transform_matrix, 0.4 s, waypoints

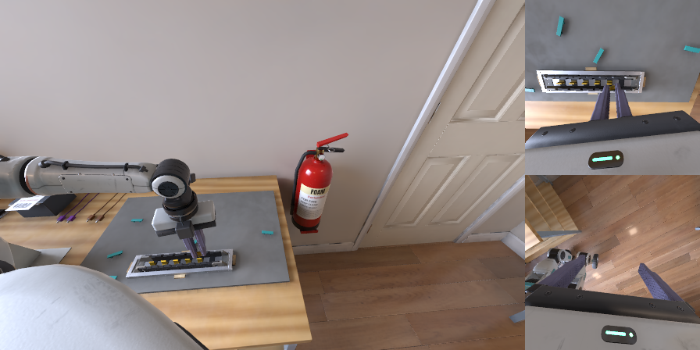R 341 -377 294, 0 0 -100, 0 -100 0, 128. L 296 346 77, 0 0 -100, 70 -71 0, 13. Base. Head 31 37. Camera 144 45 560, 68 42 -60, 52 -85 0
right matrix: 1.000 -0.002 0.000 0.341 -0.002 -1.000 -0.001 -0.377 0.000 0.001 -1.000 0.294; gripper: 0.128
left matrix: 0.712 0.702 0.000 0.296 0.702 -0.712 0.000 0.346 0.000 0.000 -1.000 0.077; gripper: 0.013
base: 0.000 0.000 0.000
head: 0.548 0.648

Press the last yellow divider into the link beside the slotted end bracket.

right matrix: 1.000 -0.002 0.000 0.341 -0.002 -1.000 0.000 -0.377 0.000 0.000 -1.000 0.294
left matrix: 0.810 0.586 -0.001 0.312 0.586 -0.810 0.000 0.325 0.000 -0.001 -1.000 0.066; gripper: 0.000
